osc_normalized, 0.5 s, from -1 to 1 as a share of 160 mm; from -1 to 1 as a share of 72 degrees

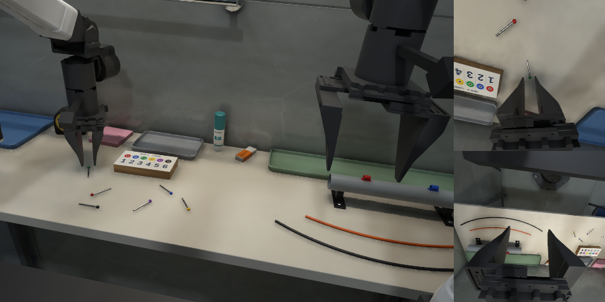R 283 -260 198, -2 2 -100, 0 100 2, 75. L 461 212 21, -2 0 -100, -43 90 1, 21. Camera -55 -148 382, 86 12 -49, 18 -98 7

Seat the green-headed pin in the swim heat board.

[0.000, 0.000, 0.000, 0.000, 0.000, 0.000, -1.00, 0.004, 0.000, -0.055, -0.001, -0.005, 0.011, 0.44]
